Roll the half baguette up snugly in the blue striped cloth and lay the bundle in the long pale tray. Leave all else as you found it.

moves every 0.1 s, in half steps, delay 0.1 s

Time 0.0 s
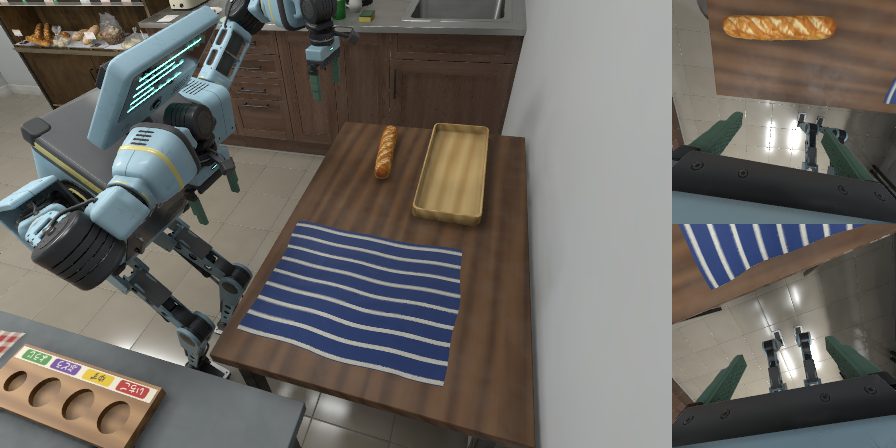C543 R418644430499600500458500409110e391604359 L483622524501600500458500409110e426580575

hold
R500494500e512518502 L500494500
R498480501e524532505 L498478501e502488506
R498464501e528530510 L498462501e505476507
R500454500e524518516 L500454500e503466503
R500454500e521510517 L500454500e500462500
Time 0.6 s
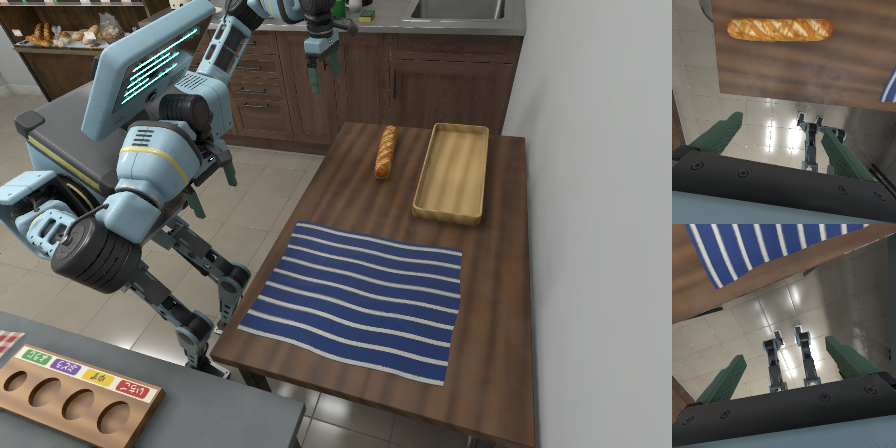C543 R418637430500600500458500409110e396609361 L482614525501600499458500409110e426575576

R500462500e516506517 L500460500500500500500e500464500
R500476500e512506512 L502474499e503474501
Re508510509
L502502499
R500500500
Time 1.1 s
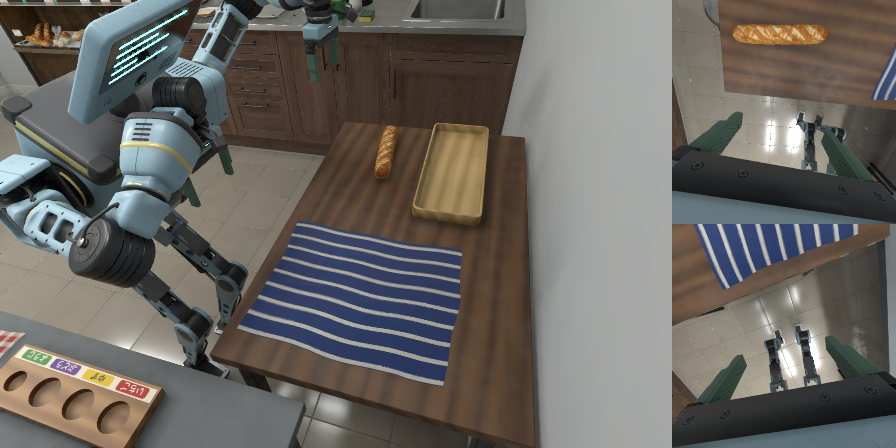C543 R418632430500600500458500409110e399612364 L483609524501600499458500409110e427571576

hold
hold
B501499500
B508495502
B519489506
B531483509
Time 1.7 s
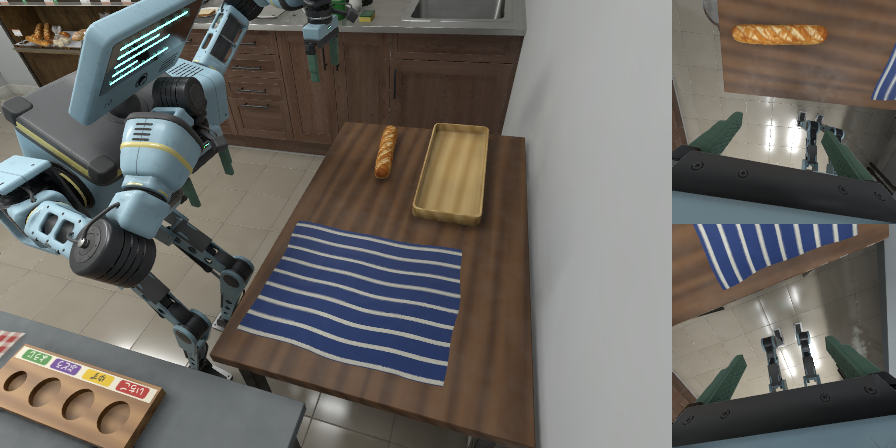C543 R419631429500600499458500409110e402611361 L483608524501600499458500409110e428570573

R506502493501500502500 B541477511
B548472513
B552470515
B553470515
B552470515
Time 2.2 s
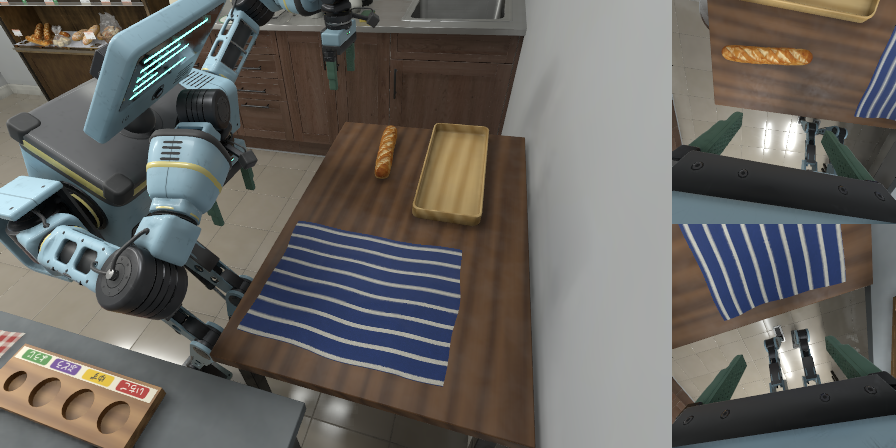C543 R439631409500600500463500407110e426611340 L498608507501600499462500407110e441570553

B547473513
B540477511
B530483509
B519489506
hold
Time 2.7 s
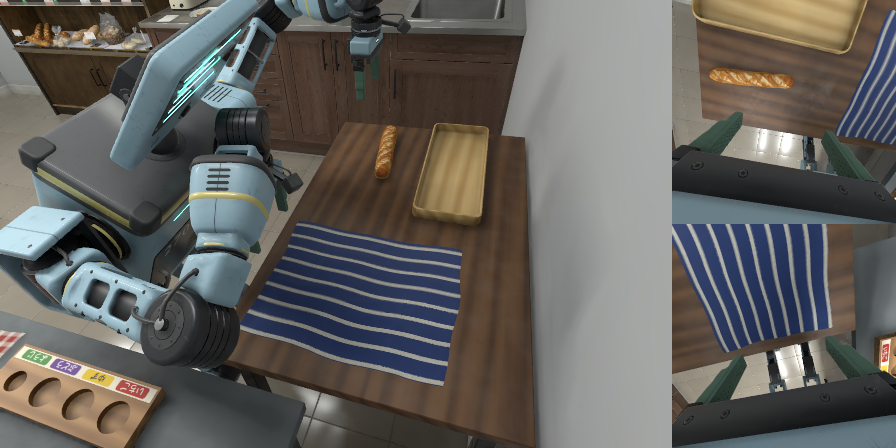C543 R457631392499600500467500406110e444611325 L512609493501600500467500406110e451570538

hold
hold
hold
hold
hold
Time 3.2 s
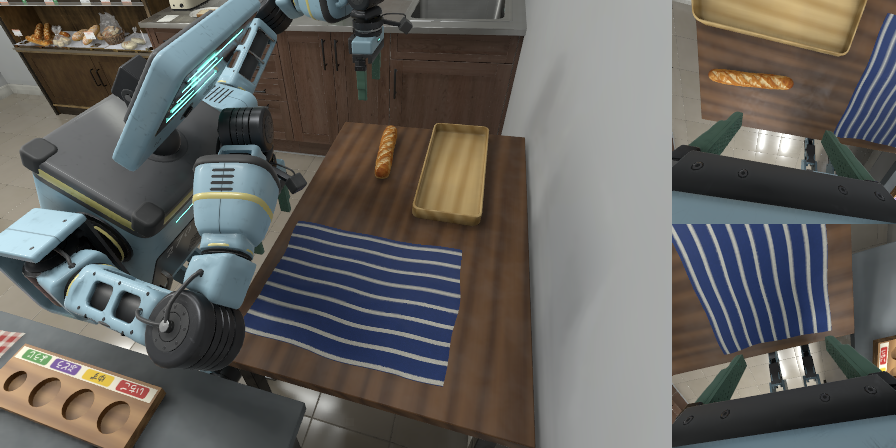C543 R457631392499600500467500406110e444611325 L512608493501600499467500406110e451570539

hold
hold
hold
L502500504
L500500511
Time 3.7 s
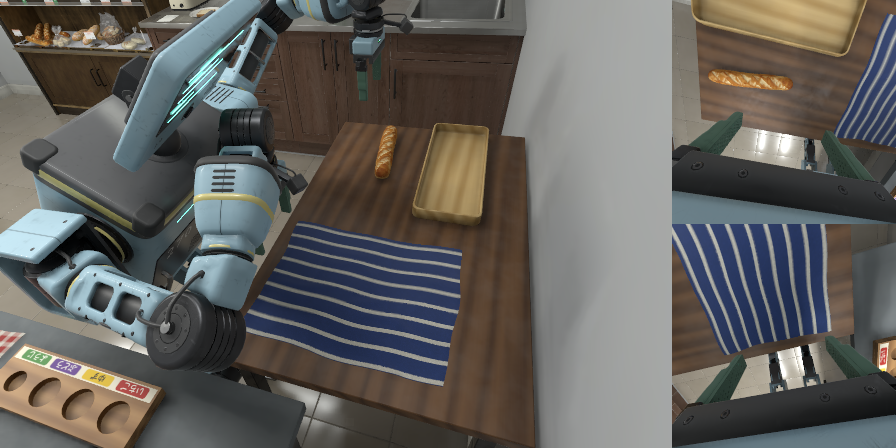C543 R457631392499600500467500406110e444611325 L512608493501600499467500406110e451571539

L499500518499500498500
L498500525e487506514
L496500532499500498500e481504517
L496502537497500499500e480508519
L497504543497502499500e477514523
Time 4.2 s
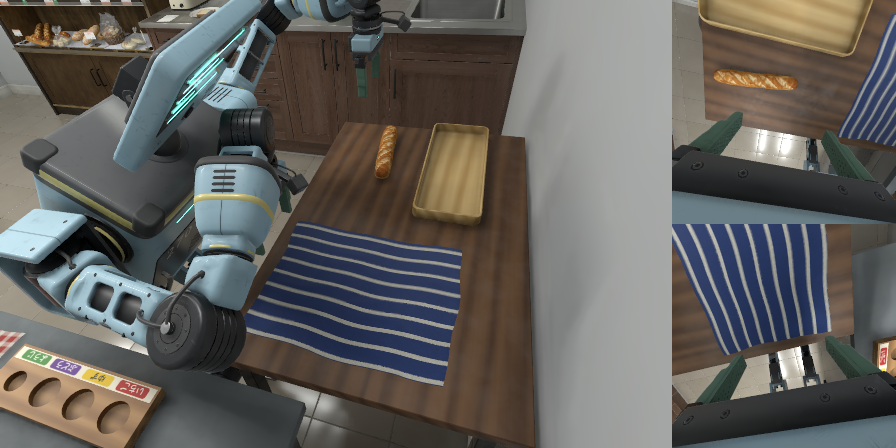C543 R457631392499600500467500406110e444611325 L511609500502600498467499406110e447572543

L495508548497502497500e476516526
L492510553497502497500e473520529
L491512554497504499500e476524530
L491518554497504499500e478528529
L491522554496506500500e477532532
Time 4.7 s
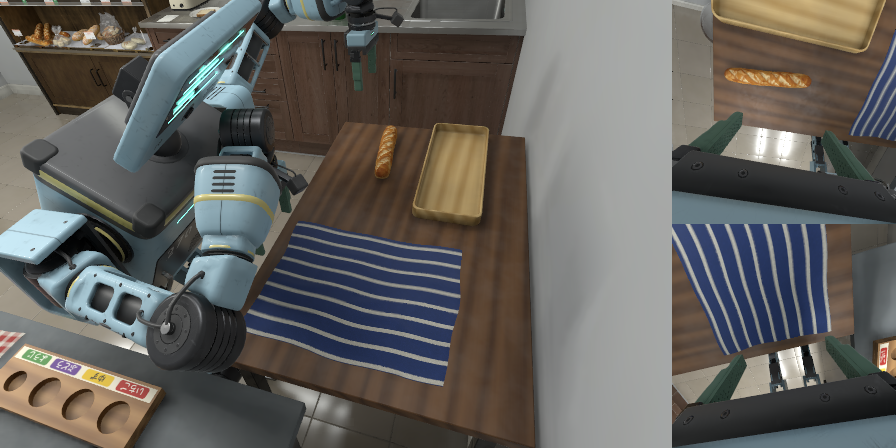C543 R457631392499600500467500406110e444611325 L509611513504600495464497407110e441579551

L488528553496508500500e477538532
L489532550496510500500e479540531
L489538544494512501500e482544529
L491542539492514501500e486550528
L494548531492516501500e491552524
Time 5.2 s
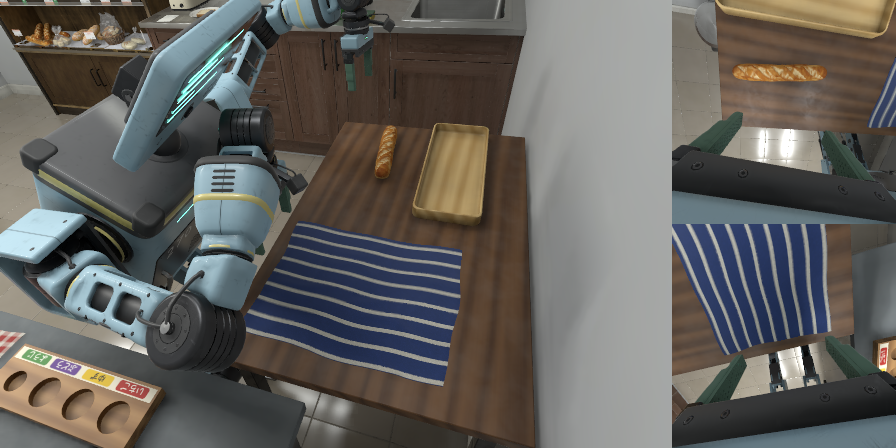C543 R457631392500600500467500406110e444611325 L506620527504599489456492411110e435591559

L495550524494518501500e493550520
L497552514494522501500e499554518
L501554506494526501500e506556515
L504552498494528501500e513552510
L506550489494528501500e516550506
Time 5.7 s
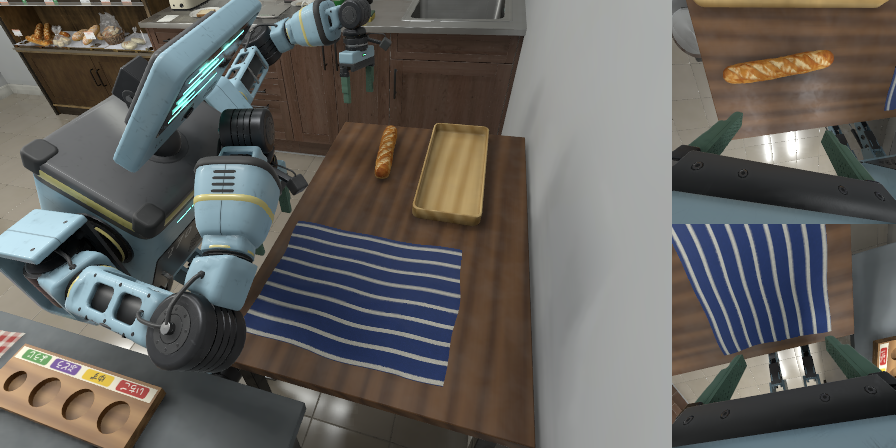C543 R457631392500600500467500406110e444611325 L506634531500598481439486422110e436605564

L509548481495530498500e525554502
L510544474497534497500e530550498
L512538467497536497500e534540494
L515534463499536498500e535532489
L516528462500536496500e536526489
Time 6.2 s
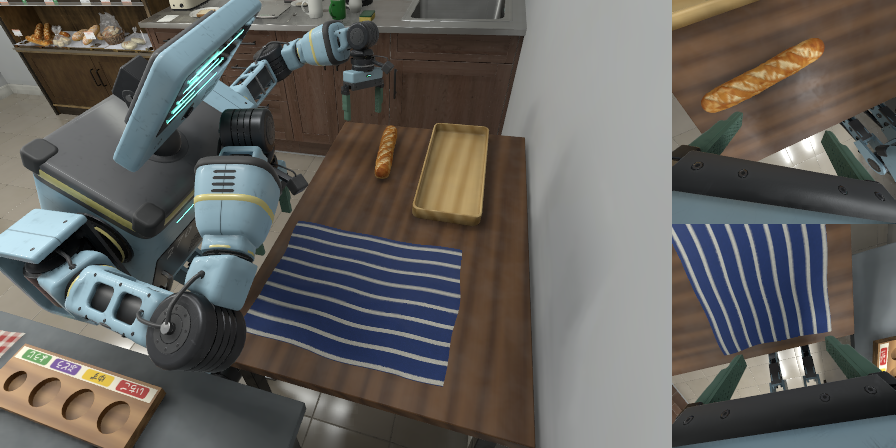C543 R457631392499600500467500406110e444611325 L509646525496597478418484446110e444617563

L518524460500536496500e538524486
L517516458502534495500e539520483
L517512458504534494500
L518508460506534493500
L516504462508534492500
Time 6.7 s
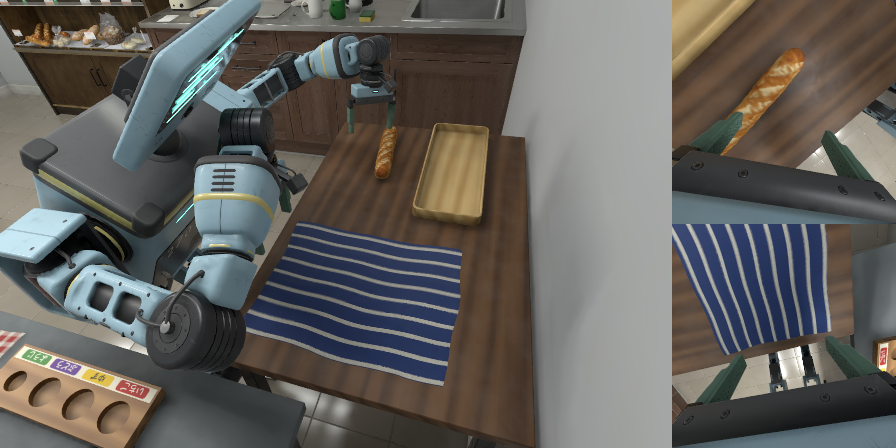C543 R457631392500600500467500406110e444611325 L513651514494598483404489476110e455624558

L515500465508532492500e535502481
L514498468508528494500
L512494471508526494500
L510496474508524494500e522486486
L510494478507520495500
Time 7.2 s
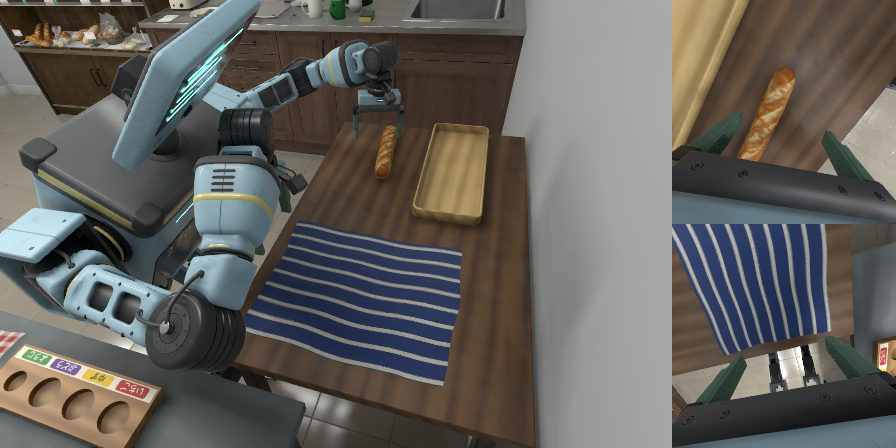C543 R457631392499600500467499406110e444611325 L518651504496600493400497505110e463624552

L510492483507518495500
L507496486507516497500e514480492
L508494488505514496500
L505492491505510496500
L503496492504508498500
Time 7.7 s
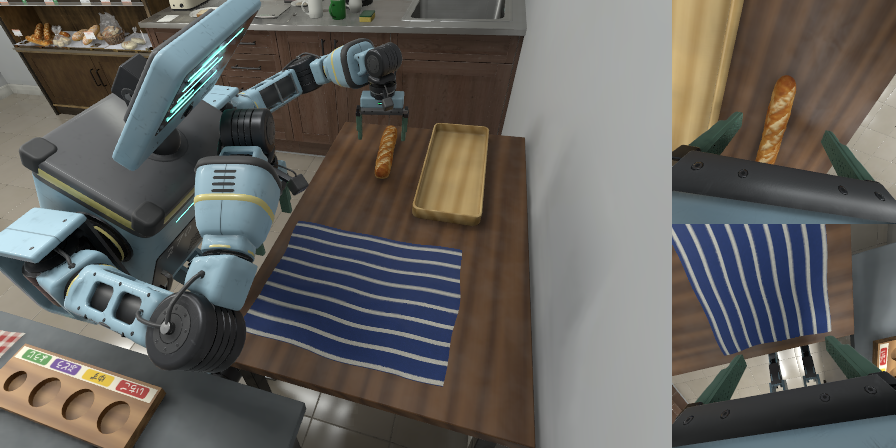C543 R457631392499600500467500406110e444611325 L520649501499600498402500518110e466620550

L502496495502504499500
hold
hold
hold
L507514521500500500492
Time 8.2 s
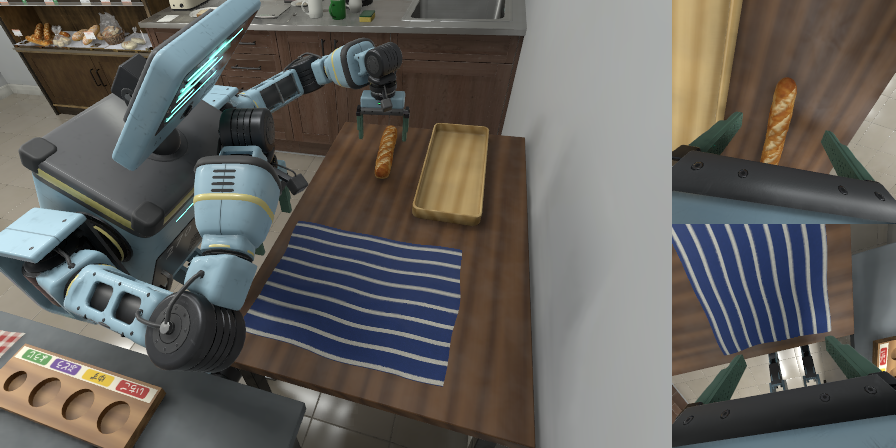C543 R457631392499600500467500406110e444611325 L520648500500600500402500521110e467620549

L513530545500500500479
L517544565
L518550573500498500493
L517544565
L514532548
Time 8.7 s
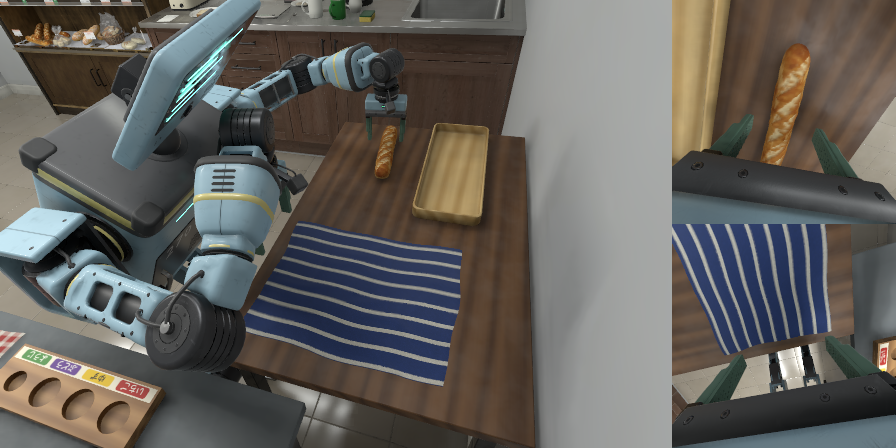C543 R457631392499600500467500406110e444611325 L524659516500600500402500520082e460622554

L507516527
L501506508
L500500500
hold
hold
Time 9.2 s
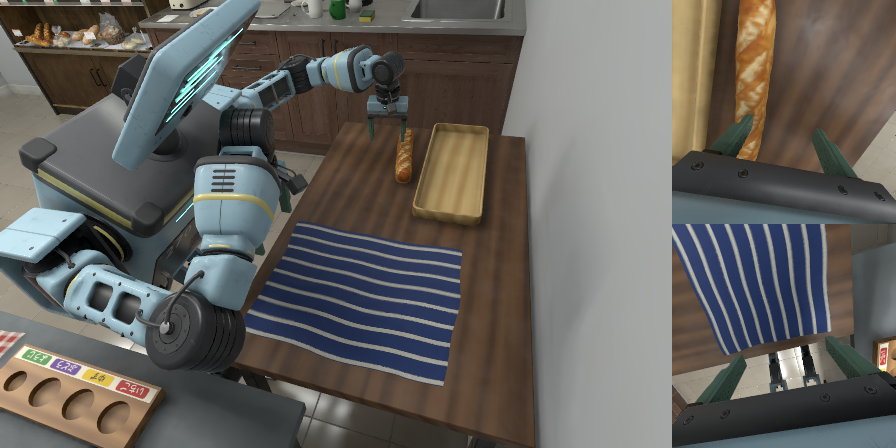C543 R457631392499600500467500406110e444611325 L525661519500600500402500520082e459622555

L516500491
L531500480502498499500
L545500472502496499500
L553500471
L545500474500498500500
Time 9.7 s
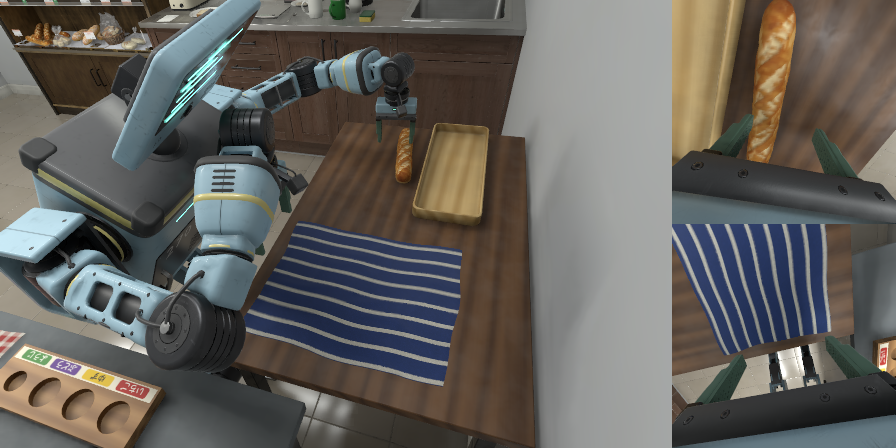C543 R457631392499600500467500406110e444611325 L535661513500600500402500518082e468623549

L533500481500498500500
L518500490499498498500e514496487
Le502492499
hold
hold
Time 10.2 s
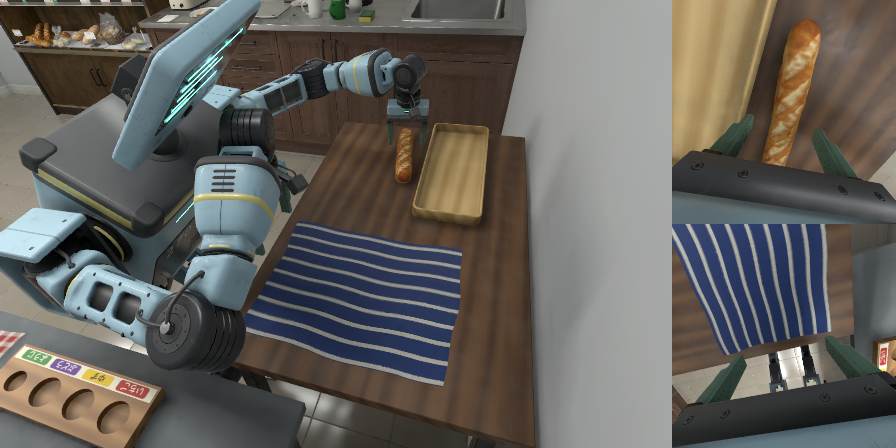C543 R457631392499600500467500406110e444611325 L538661511500600500401500517082e471623546

L500516500
L500532500500500500497
L498542501
L498542501500498500500
L498540501500498500497
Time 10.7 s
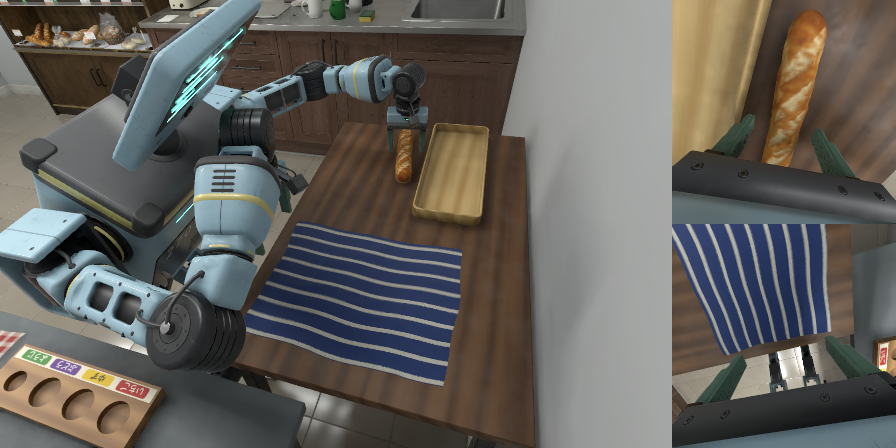C543 R457631392499600500467500406110e444611325 L538669511500600500401500516079e471625546

L500534500
L500520500500500500497
L500506500
hold
L500500500500500500497
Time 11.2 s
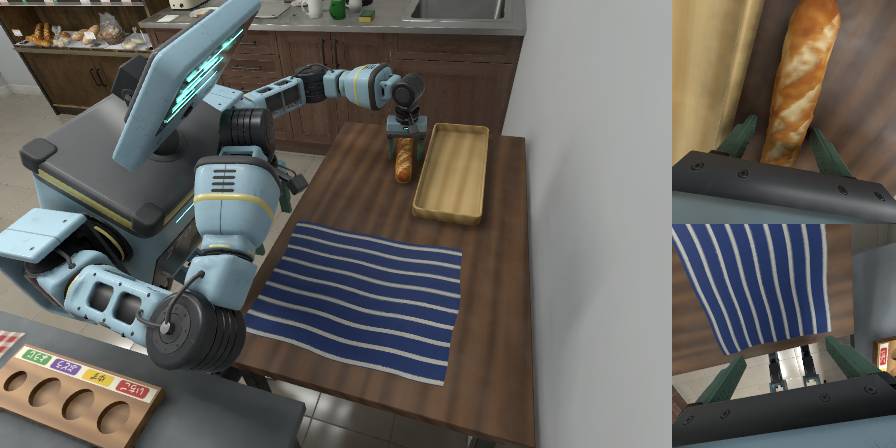C543 R457631392499600500467500406110e444611325 L538674511500600500401500516073e470626547

hold
L500500500500500500497
hold
L500500500500500500497
hold
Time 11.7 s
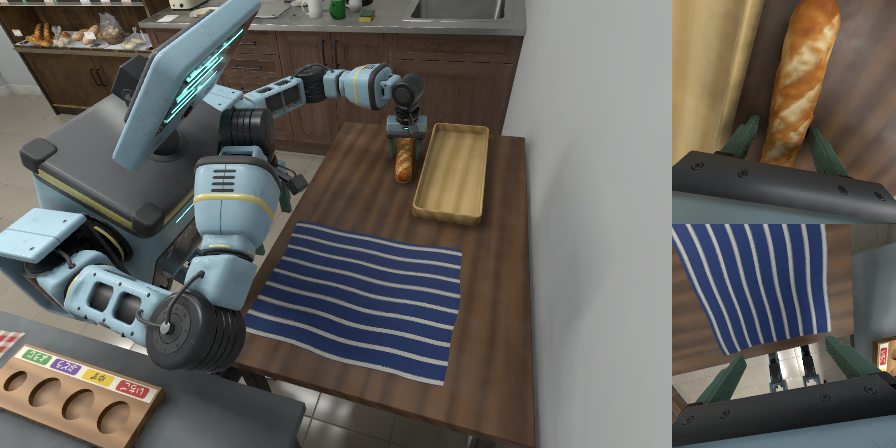C543 R457631392499600500467500406110e444611325 L538674511500600500401500516064e470626547

L500500500500500500497
hold
L500500500500500500497
hold
L500500500500500500497
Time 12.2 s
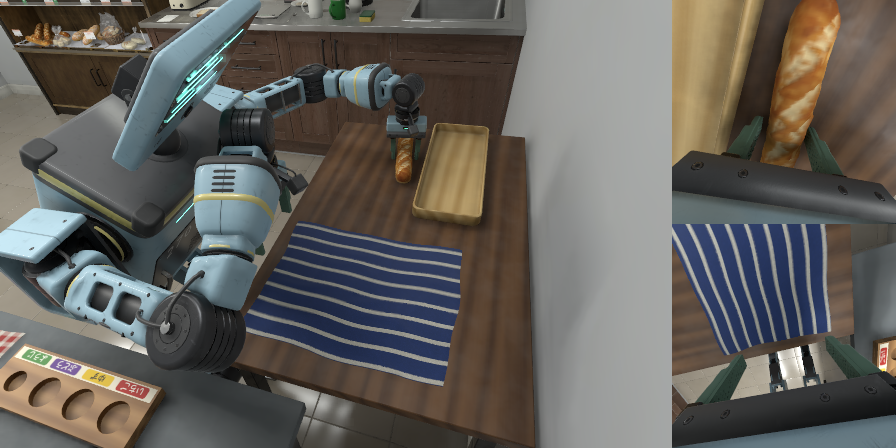C543 R457631392499600500467500406110e444611325 L538674512500600500401500516058e470626547

hold
L500500500500500500497
hold
L500500500500500500497
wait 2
L500500500500500500497
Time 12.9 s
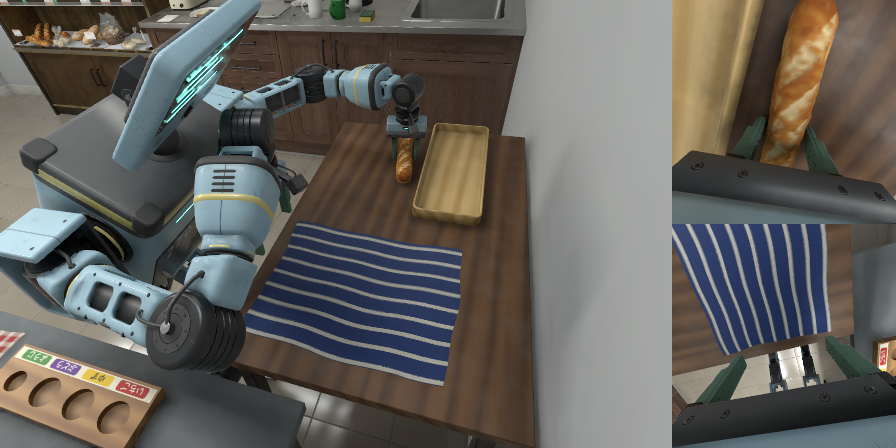C543 R457631392499600500467500406110e444611325 L538674512500600500401500516051e470626547

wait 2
R494506492500512500495e489486485 L496472491
R490512482500524500489e476474469 L491446478e501492497
R488514477500530500500e469470463 L479432457e509484492
R489516479500530500495e470470465 L466438436500502500500e511484491
R488514481500530500500e469470468 L456458419500504500500e517490484
